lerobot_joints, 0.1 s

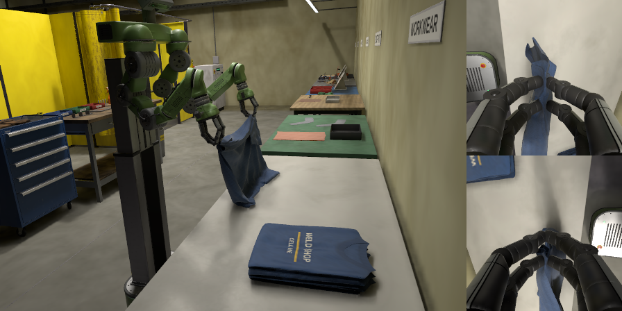R joints 20 -40 81 88 125 150 -78, 428 -300 1122, 30 -1 -95, -95 1 -30, 0, tips 18 -3 147, 18 6 148, -18 10 146, -18 -6 147. L joints 19 -38 82 86 127 148 -76, 438 291 1119, 30 -1 -95, 95 -1 30, 1, tips 17 8 146, 18 -9 145, -18 -8 147, -18 10 146. Torso joints 839. Base. Camera 871 -1580 1448, -27 92 -28, 96 27 -5
{"right_j1.pos": 20.4, "right_j2.pos": -39.5, "right_j3.pos": 81.5, "right_j4.pos": 88.0, "right_j5.pos": 124.6, "right_j6.pos": 149.6, "right_j7.pos": -77.7, "right_grip.pos": 0, "right_thumb_x.pos": 18.4, "right_thumb_y.pos": -3.2, "right_thumb_z.pos": 147.4, "right_index_x.pos": 18.4, "right_index_y.pos": 6.0, "right_index_z.pos": 148.3, "right_middle_x.pos": -18.4, "right_middle_y.pos": 10.2, "right_middle_z.pos": 145.9, "right_ring_x.pos": -18.4, "right_ring_y.pos": -5.9, "right_ring_z.pos": 146.9, "left_j1.pos": 18.9, "left_j2.pos": -38.3, "left_j3.pos": 81.7, "left_j4.pos": 85.6, "left_j5.pos": 126.8, "left_j6.pos": 147.6, "left_j7.pos": -76.0, "left_grip.pos": 1, "left_thumb_x.pos": 17.1, "left_thumb_y.pos": 7.9, "left_thumb_z.pos": 146.1, "left_index_x.pos": 18.4, "left_index_y.pos": -8.8, "left_index_z.pos": 145.4, "left_middle_x.pos": -18.4, "left_middle_y.pos": -7.7, "left_middle_z.pos": 147.0, "left_ring_x.pos": -18.4, "left_ring_y.pos": 9.6, "left_ring_z.pos": 146.3, "t1.pos": 838.8, "forward.pos": 0.0, "left.pos": 0.0, "turn_left.pos": 0.0}

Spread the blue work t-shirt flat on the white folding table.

{"right_j1.pos": 21.5, "right_j2.pos": -40.0, "right_j3.pos": 82.6, "right_j4.pos": 88.8, "right_j5.pos": 125.1, "right_j6.pos": 150.1, "right_j7.pos": -78.7, "right_grip.pos": 0, "right_thumb_x.pos": 18.4, "right_thumb_y.pos": 23.5, "right_thumb_z.pos": 130.2, "right_index_x.pos": 18.4, "right_index_y.pos": -32.0, "right_index_z.pos": 121.5, "right_middle_x.pos": -18.4, "right_middle_y.pos": -23.4, "right_middle_z.pos": 125.4, "right_ring_x.pos": -18.4, "right_ring_y.pos": 29.2, "right_ring_z.pos": 122.6, "left_j1.pos": 19.4, "left_j2.pos": -38.7, "left_j3.pos": 83.1, "left_j4.pos": 86.3, "left_j5.pos": 126.8, "left_j6.pos": 148.2, "left_j7.pos": -76.8, "left_grip.pos": 0, "left_thumb_x.pos": 18.2, "left_thumb_y.pos": -15.9, "left_thumb_z.pos": 131.9, "left_index_x.pos": 18.4, "left_index_y.pos": 24.3, "left_index_z.pos": 125.0, "left_middle_x.pos": -18.4, "left_middle_y.pos": 26.8, "left_middle_z.pos": 123.4, "left_ring_x.pos": -18.4, "left_ring_y.pos": -25.6, "left_ring_z.pos": 124.0, "t1.pos": 838.8, "forward.pos": 0.1, "left.pos": -0.3, "turn_left.pos": 0.0}
